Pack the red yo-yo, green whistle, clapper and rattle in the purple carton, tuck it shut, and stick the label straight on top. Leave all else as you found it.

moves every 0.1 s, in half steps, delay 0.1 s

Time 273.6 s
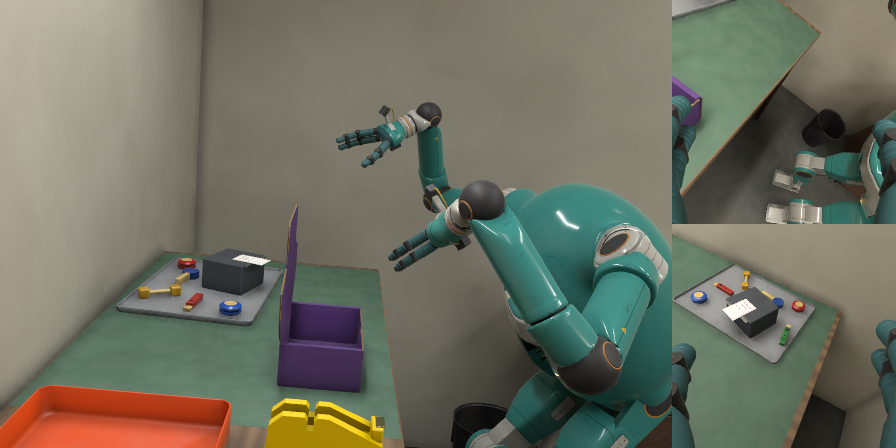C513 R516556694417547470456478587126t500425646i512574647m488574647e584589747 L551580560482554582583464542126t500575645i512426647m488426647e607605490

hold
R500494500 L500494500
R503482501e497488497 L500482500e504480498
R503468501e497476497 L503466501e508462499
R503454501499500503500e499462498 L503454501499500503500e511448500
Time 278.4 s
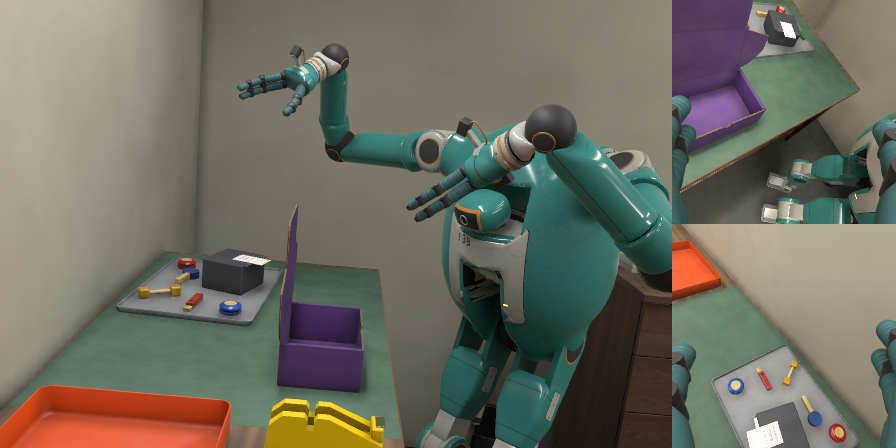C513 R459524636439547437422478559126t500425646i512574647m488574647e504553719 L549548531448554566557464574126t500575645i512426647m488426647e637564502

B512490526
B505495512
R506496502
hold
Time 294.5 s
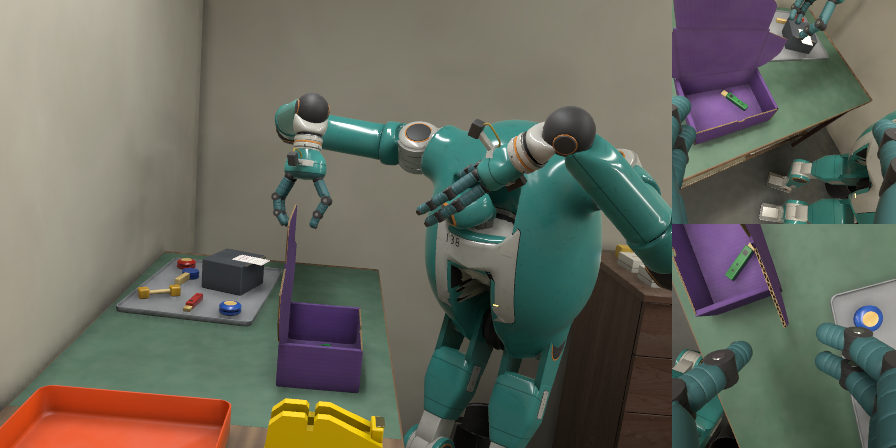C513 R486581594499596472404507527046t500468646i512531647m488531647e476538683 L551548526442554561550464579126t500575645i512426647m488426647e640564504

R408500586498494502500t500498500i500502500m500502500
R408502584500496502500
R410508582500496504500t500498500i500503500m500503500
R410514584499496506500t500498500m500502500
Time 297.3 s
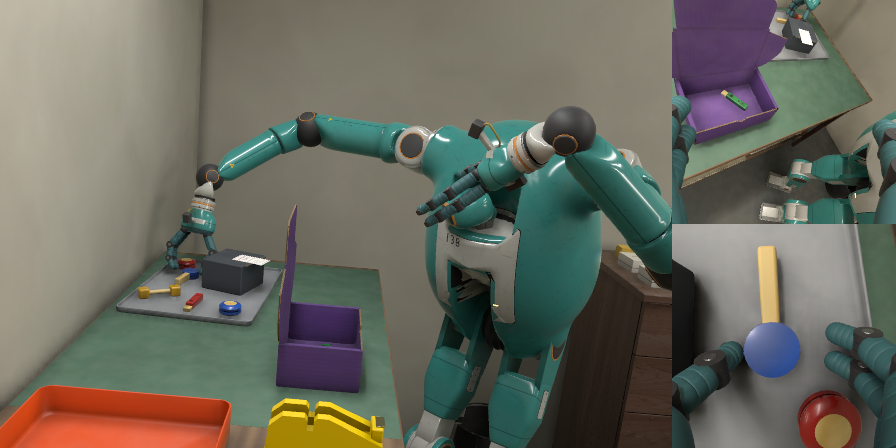C513 R417634658488594468403495522059t500461645i512538647m488538646e485543704 L551548526442554561550464579126t500575645i512426647m488426647e640564504

hold
Rt500504500i500496500m500496500
Rt500512500i500488500m500488500
Ri500488500m500488500
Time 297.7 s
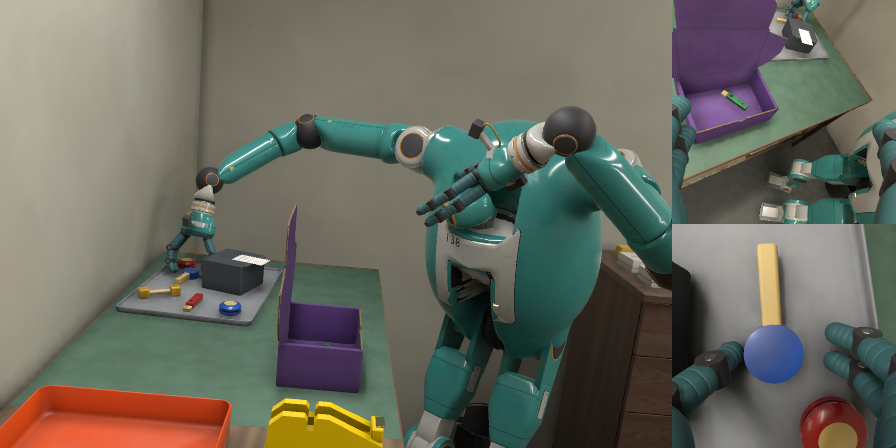C513 R418635658488594468403495522056t500462645i512536647m488536647e485544704 L551548526442554561550464579126t500575645i512426647m488426647e640564504

Rt500505500i500497499m500497500
Rt500509498i500493498m500493499
Rt500519494i500485496m500485496
Rt500528489i500477493m500477493
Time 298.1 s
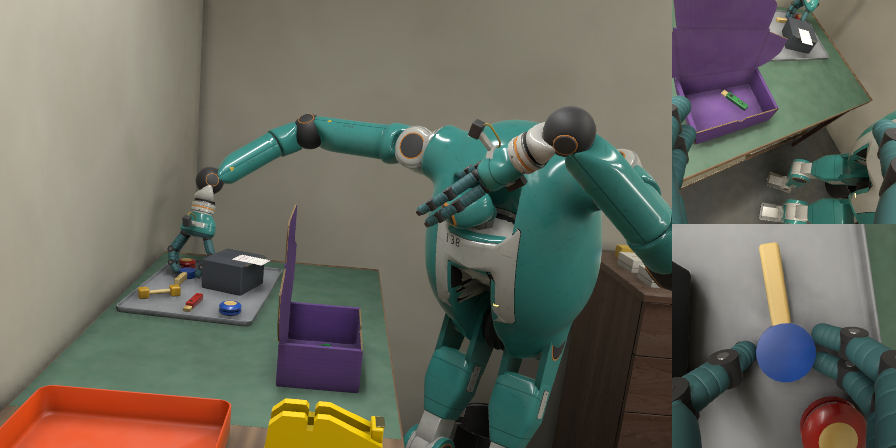C513 R417635658488594468403495522037t500473645i512527646m488528646e485544704 L551548526442554561550464579126t500575645i512426647m488426647e640564504

Rt500523491i500481494m500480494
R500500500t500517494i500485496m500484496
Rt500516495i500486496m500485496
Rm500486496
Rt500515496i500487497
hold
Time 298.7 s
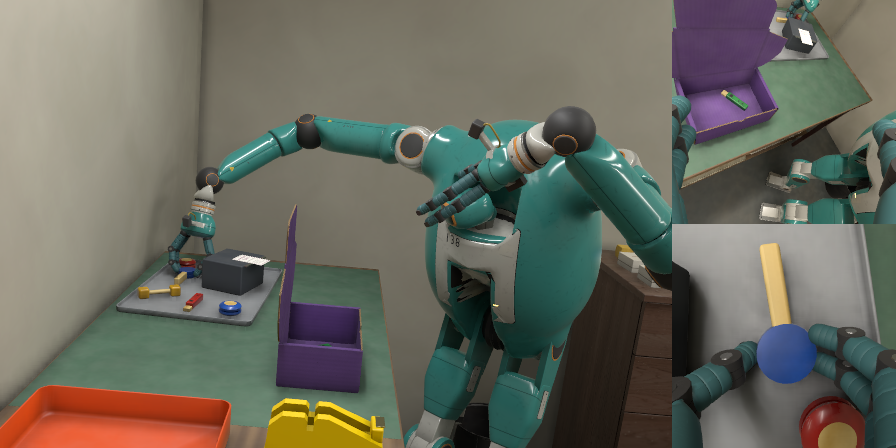C513 R417635658487594468403495522034t500474645i512525646m488526646e485544704 L551548526442554561550464579126t500575645i512426647m488426647e640564504

R500496500
R502474500i500488497m500487497
R504446500498498498500t500515495m500488497
R507418493496498496500
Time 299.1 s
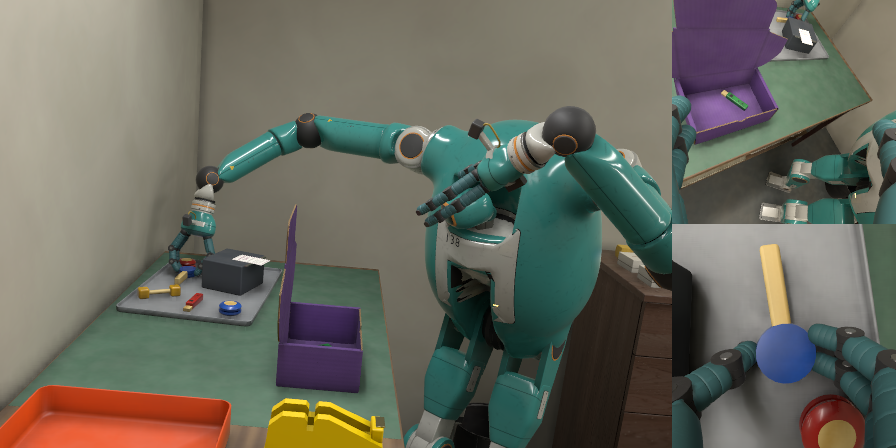C513 R417633658488594468403495522034t500474645i512525646m488526646e485542704 L551548526442554561550464579126t500575645i512426647m488426647e640564504

R514400485496500496500t500514496i500489497
R519386474495500493500
R526386467495500493500t500515495i500488497
R533388457495500493500t500517494i500487496m500486496
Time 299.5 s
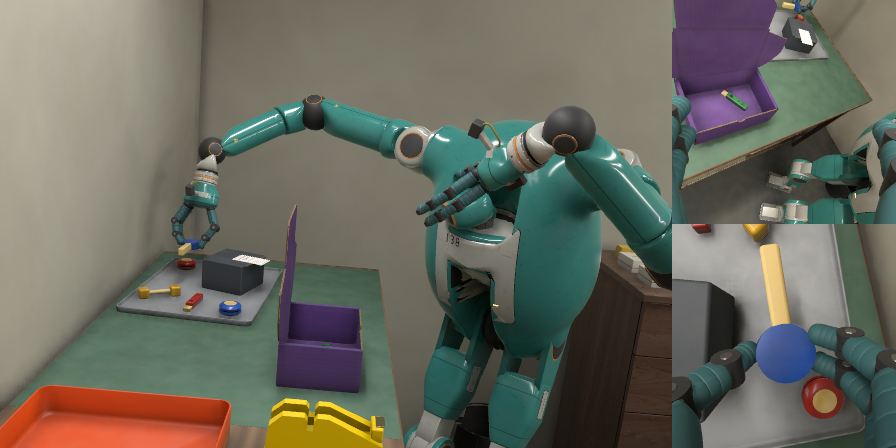C513 R420612655491593465402498522035t500474645i512525646m488526646e488530706 L551548526442554561550464579126t500575645i512426647m488426647e640564504

R542392450495500491500t500519494i500485496m500485496
R549398443495502491500t500513496i500489497m500489497
R555404442495502493500
R565410437495504493500e521466506
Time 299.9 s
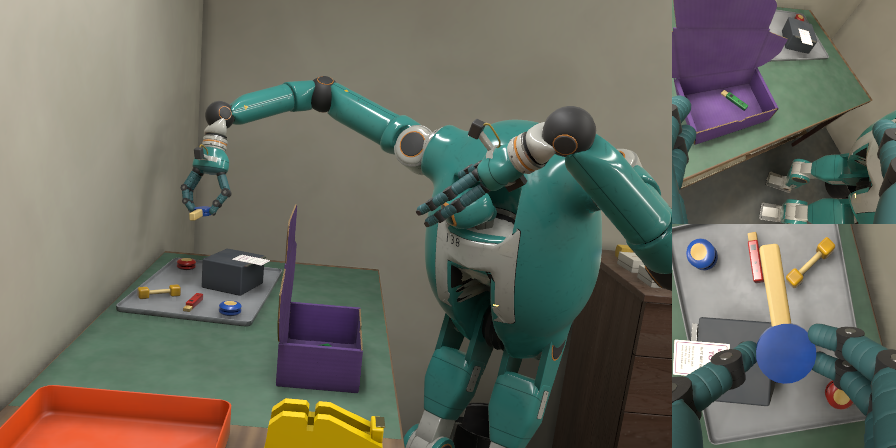C513 R429589644495592462403504523034t500474645i512525646m488526646e493518707 L551548526442554561550464579126t500575645i512426647m488426647e640564504

R572420434497504494500t500515496i500488497m500488497e517474506
R578432432497506494500t500514496i500489497e516478504
R584440431499508494500t500515495i500488497
R589448427499508494500t500514496i500489497
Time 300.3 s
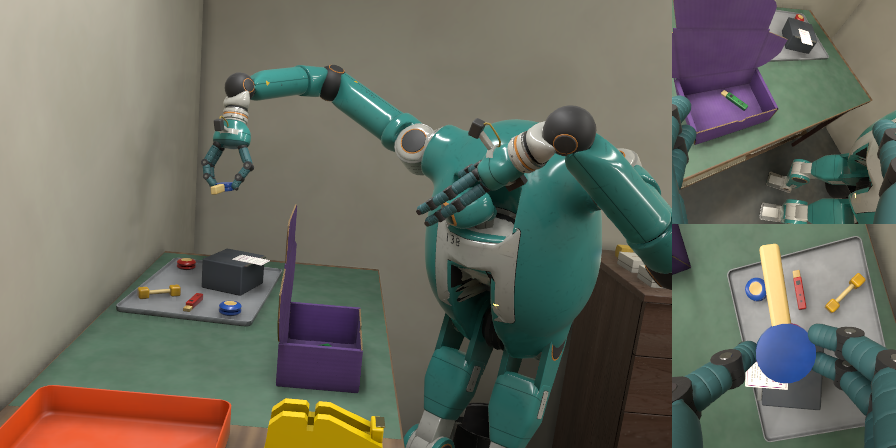C513 R444571630497592460404509526035t500474645i512525646m488526646e497511708 L551548526442554561550464579126t500575645i512426647m488426647e640564504

R591452428498510496500m500489497
R595462424498512496500
R597470424500512496500
R595476424500514496500t500515495i500488497m500488497e421600447
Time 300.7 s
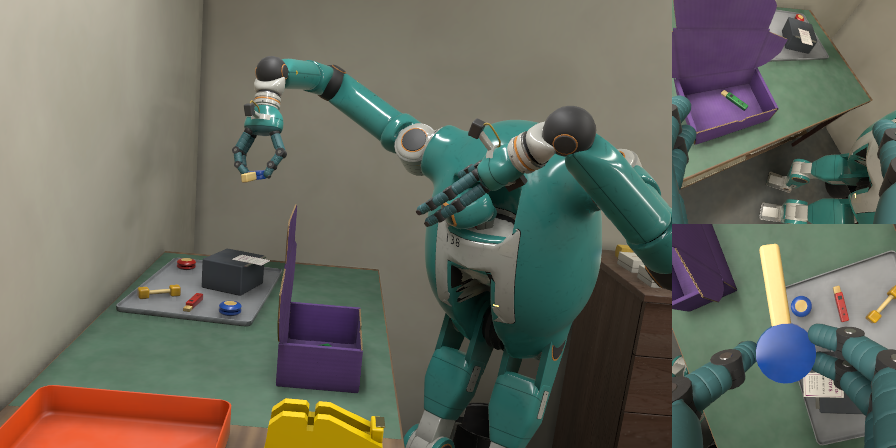C513 R464561615497592460406511533035t500474645i512525646m488526646e495512707 L551548526442554561550464579126t500575645i512426647m488426647e640564504

R596480420500518498500e419590412 Le500498500
R598484418502518498500t500517494i500487496m500486496
R600492417502518498500t500519494i500485496m500485496
R598502414502518500500t500520493i500484495m500484495
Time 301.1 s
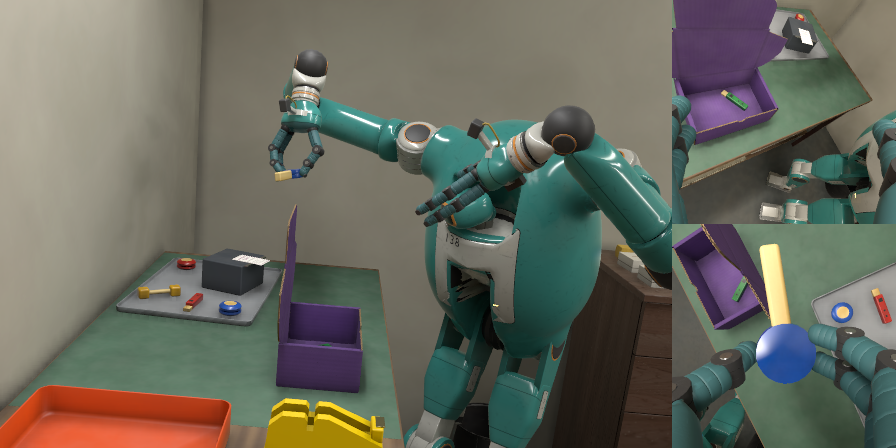C513 R485556598494592462411511543034t500474645i512525646m488526646e479530689 L551548526442554561550464579126t500575645i512426647m488426647e640564504

R592510412504520500500t500517494i500486496m500486496
R589522409504520500500t500518494i500485496m500485496e495488350
R581536406504520500500t500517495i500486496m500486497e510482360
R565552409504520502500t500514496i500488497m500488497e520490373
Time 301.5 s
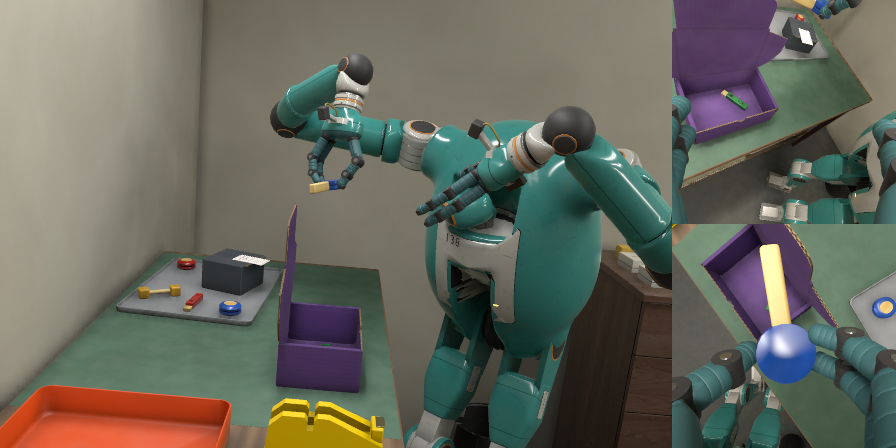C513 R506558579487593467417509556034t500474645i512525646m488526646e474532656 L551548526442554561550464579126t500575645i512426647m488426647e640564504

R549570409504520502500t500516495i500487496m500486496e527498386
R526584412504520504500t500518494i500485496m500485496e529516405
R509596421504520504500t500519494
R492606431504520502500
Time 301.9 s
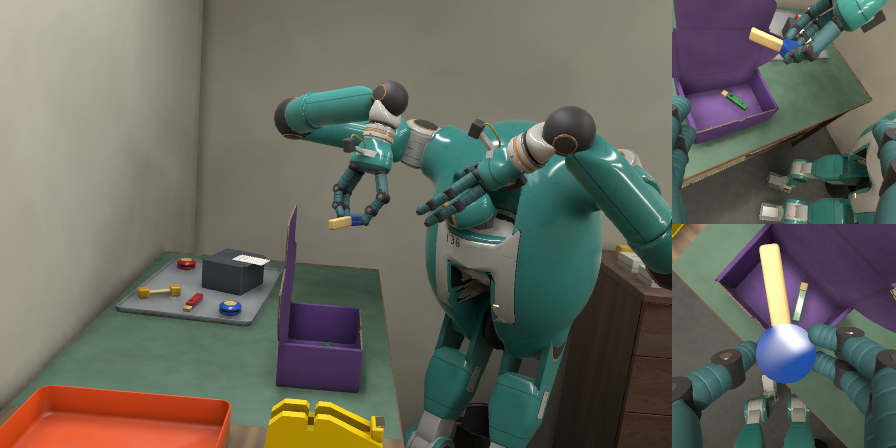C513 R517572560480594473426504568034t500474645i512525646m488526646e479532631 L551548526442554561550464579126t500575645i512426647m488426647e640564504

R479612439504520502500t500518494
R470614446504518504500
R465616454504518504500
R464618462504516504500
